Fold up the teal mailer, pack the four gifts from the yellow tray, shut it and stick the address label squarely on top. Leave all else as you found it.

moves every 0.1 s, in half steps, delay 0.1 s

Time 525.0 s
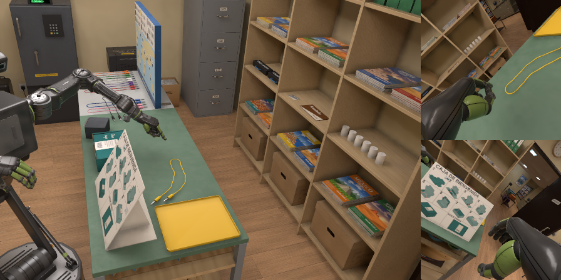C531 R366681462525597507593474526060t515509625i521585626m504584626r488585622l473587609e275676418 L449734627517598501402518496000t533422595i528394624m505460564r490462558l478462554e353676668

L544572476
L537568479
L526564485
L513554491
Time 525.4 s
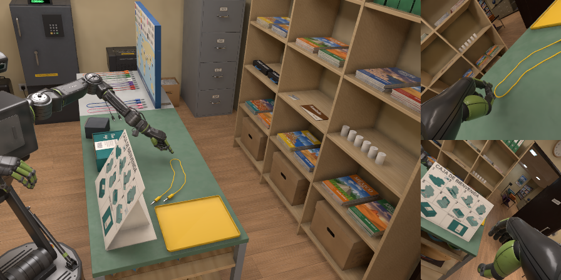C531 R366681462524597507593475526060t515509625i521585626m504584626r488585622l473587609e275676418 L458748622517599501402517496000t533422595i528394624m505460564r490462558l478462554e367680662

L504546496
L500532500
L497522499498500501500
Li500496497
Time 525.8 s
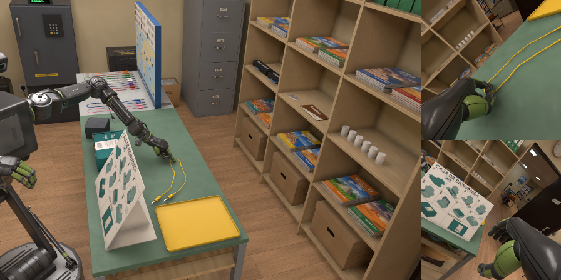C531 R366681462525597507593475526060t515509625i521585626m504584626r488585622l473587609e275676418 L461760621517598501402517496000t533422595i528394624m505460564r490462558l478462554e372682658

Li500497497
Li500497497
Li500498497
L498502501i500499498
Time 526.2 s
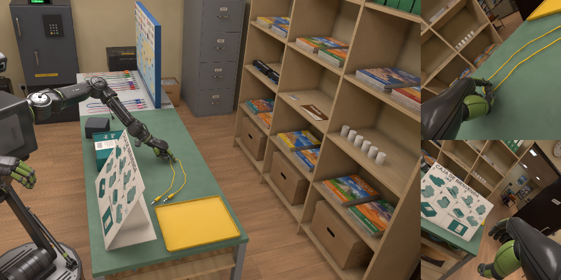C531 R366681462525597507593474526060t515509625i521585626m504584626r488585622l473587609e275676418 L461762621518598500402518496000t533422595i529390622m505460564r490462558l478462554e373682658

L496500511i500500499
L495498521i501498499
L500498527500498500500i501497499
L507498528
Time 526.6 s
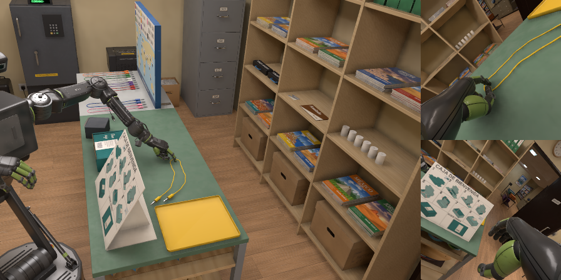C531 R366681462524597507593475526060t515509625i521585626m504584626r488585622l473587609e275676418 L461762622517599501402517496000t533422595i529389619m505460564r490462558l478462554e372682659

L515498526
L522496522i499501500
L528496520i499502501
L530496521
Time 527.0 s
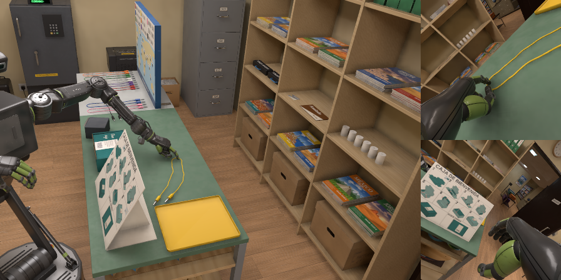C531 R366681462525597507593475526060t515509625i521585626m504584626r488585622l473587609e275676418 L464762628517599501402517495000t533422595i530386618m505460564r490462558l478462554e372682659

L531498518i499502502
L531498513
L533498513i499503502
L534498510i499506503
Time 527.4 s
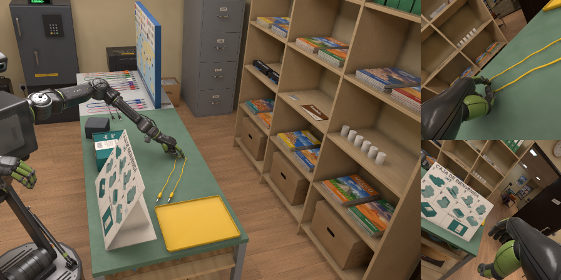C531 R366681462525597507593475526060t515509625i521585626m504584626r488585622l473587609e275676418 L471762632517599500402517495000t533422595i529387620m505460564r490462558l478462554e375684656

L534498510502500499500i499506503
L533500508i499506502
L532502506
L532504506
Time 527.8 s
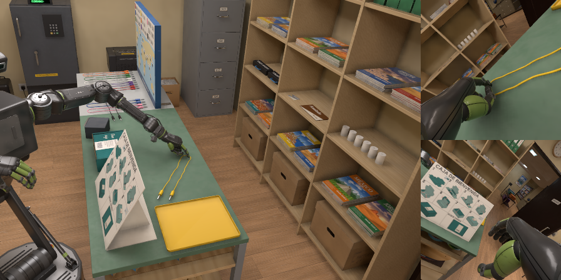C531 R366681462525597507593474526060t515509625i521585626m504584626r488585622l473587609e275676418 L479761634518598501402518496000t533422595i529392622m505460564r490462558l478462554e380685652

L532504506i499500500
L530504505e529506472
L517504503i500498500e521502480
L505504502i500498499e513502489
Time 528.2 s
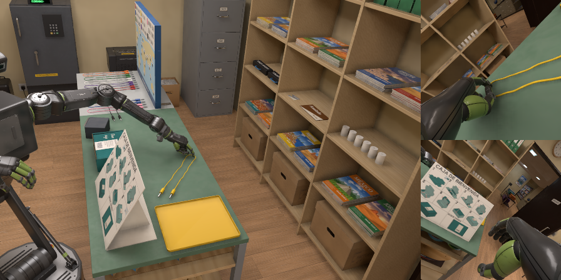C531 R366681462525597507593474526060t515509625i521585626m504584626r488585622l473587609e275676418 L486761635519598500402519496000t533422595i528393622m505460564r490462558l478462554e385687647

Li500498499
hold
L495500498i500499500
L493492495
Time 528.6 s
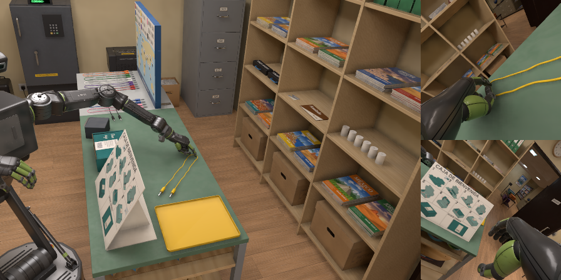C531 R366681462525597507593475526060t515509625i521585626m504584626r488585622l473587609e275676418 L487762636518598501402518496000t533422595i528391621m505460564r490462558l478462554e386687646

L490480489
L487460488
L484444495
L471432510
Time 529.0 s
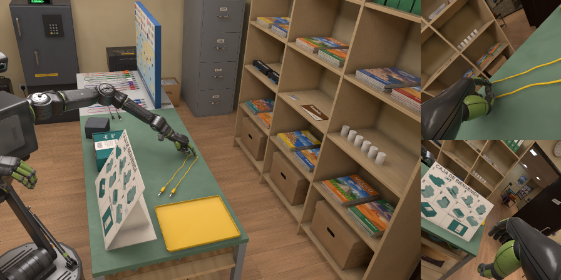C531 R366681462524597507593475526060t515509625i521585626m504584626r488585622l473587609e275676418 L486758634518598501402518495000t533422595i528390621m505460564r490462558l478462554e384685648

L457424521498502501500
L448434530499504503500
L445448534501504502500
L443454538501504502500
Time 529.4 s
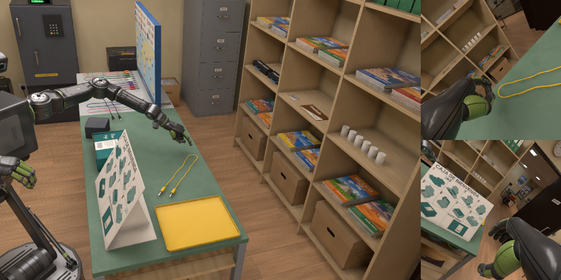C531 R366681462525597507593475526060t515509625i521585626m504584626r488585622l473587609e275676418 L478744638517599501402517497000t533422595i528390621m505460564r490462558l478462554e374681657

L439454539
L432450543498504501500
L428450547499504503500e421498535
L423448552499504503500e419504529
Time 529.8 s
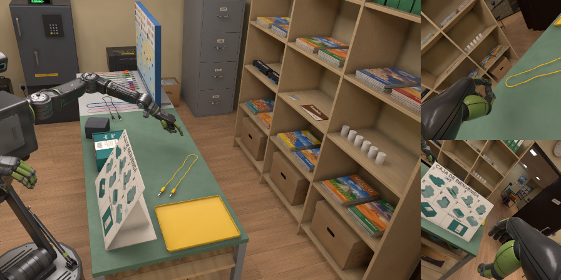C531 R366681462524597507593475526060t515509625i521585626m504584626r488585622l473587609e275676418 L465734647517599500401517499000t533422595i528390621m505460564r490462558l478462554e360678665

L421446553499506503500e416504524
L419444554
L419446552501506502500
L419446554501506502500
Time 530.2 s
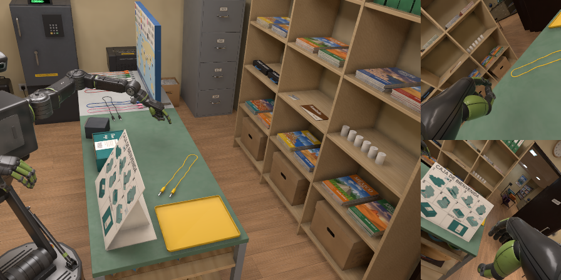C531 R366680463525597507593475526060t515509625i521585626m504584626r488585622l473587609e275676418 L448723659516599500401516502000t533422595i528390622m505460564r490462558l478462554e342679671

L421446553499504503500
L421446553499504503500e436510501
L427450550499504503500
L453468532
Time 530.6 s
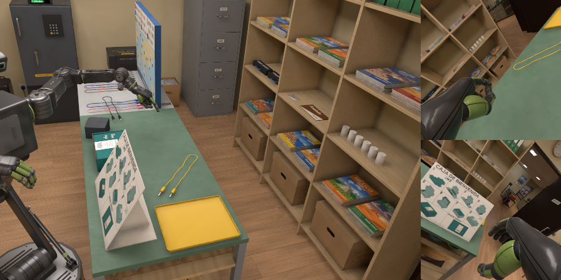C531 R366681462525597507593475526060t515509625i521585626m504584626r488585622l473587609e275676418 L431712670515599500401515506000t533422595i528390622m505460564r490462558l478462554e326679672

L485486510
L501496497500502500500
hold
hold
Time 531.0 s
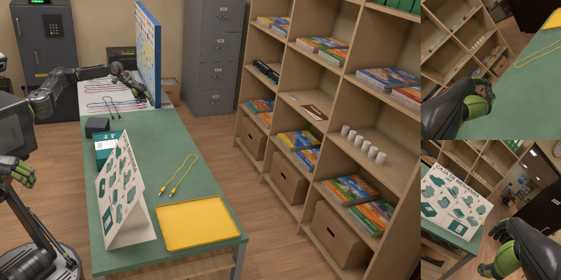C531 R366680463525597507593474526060t515509625i521585626m504584626r488585622l473587609e275676418 L425708674514599499401514508000t533422595i528390622m505460564r490462558l478462554e321680671

hold
hold
hold
L502498499
hold
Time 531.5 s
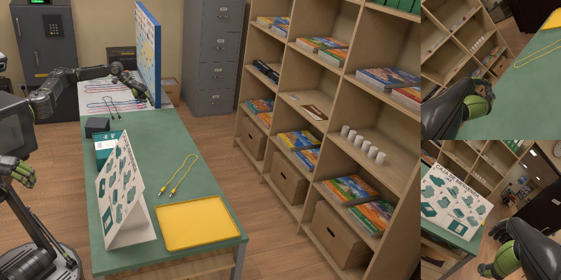C531 R366681463525597507593474526060t515509625i521585626m504584626r488585622l473587609e275676418 L425708674514599499401514508000t533422595i528390622m505460564r490462558l478462554e322680671

L501498497
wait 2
Lt500502502m500500501
L499498498t499516516i498501501m500501513r500501503l500501501
Lt494542529i495502502m500490541r499501528l502506512
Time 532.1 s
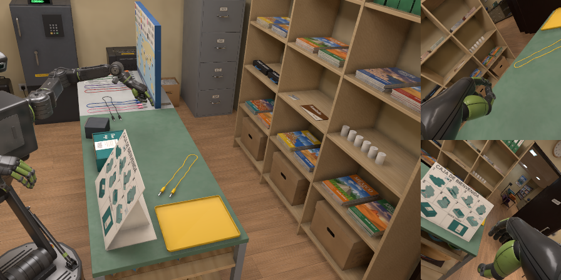C531 R366681463525597507593474526060t515509625i521585626m504584626r488585622l473587609e275676418 L425709674514599499401514508000t533422595i528390622m505460564r490462558l478462554e322680672

Lt489568529i494505503m499459557r497475557l500494541
Lt486573514i495504502m499436546r497439558l496460552
Lt487551501m499444521r498436535l491429533
Lt492527495r500458508l496443510
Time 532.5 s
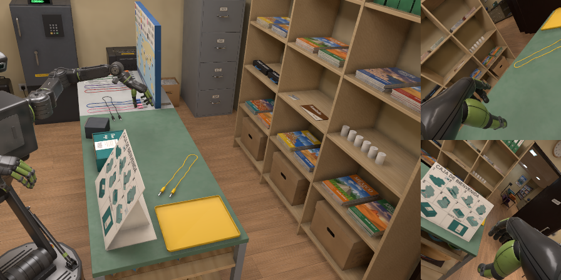C531 R366681463525597507593474526060t515509625i521585626m504584626r488585622l473587609e275676418 L425709674514599499401514508076t521495627i522394624m504413626r487426622l478444605e322680672

Lm500489499r500483498l497472496
Lr500490498l500490496
Ll499494497
hold
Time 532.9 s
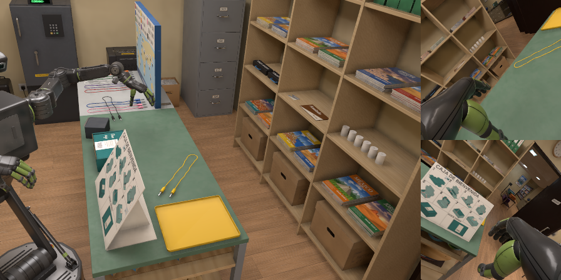C531 R366681463525597507593474526060t515509625i521585626m504584626r488585622l473587609e275676418 L425709674514599499401514508096t515512623i521394624m504394625r488395622l472398604e322680672

Ll500498499
hold
hold
hold
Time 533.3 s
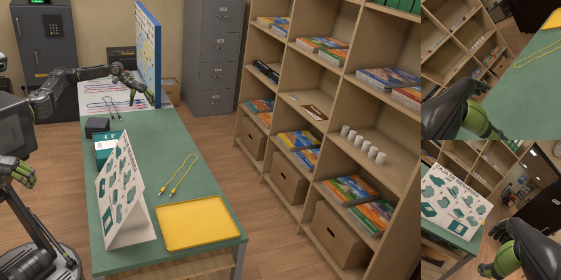C531 R366681463525597507593474526060t515509625i521585626m504584626r488585622l473587609e275676418 L425709674514599499401514508096t515512623i521394624m504394625r488393622l472396602e322680672

hold
hold
hold
hold
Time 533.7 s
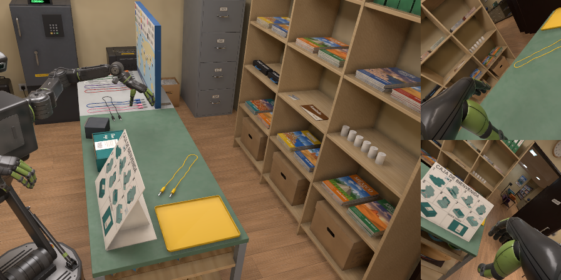C531 R366681463525597507593474526060t515509625i521585626m504584626r488585622l473587609e275676418 L425709674514599499401514508096t515512623i521394624m504394625r488393622l472396602e322680671

done
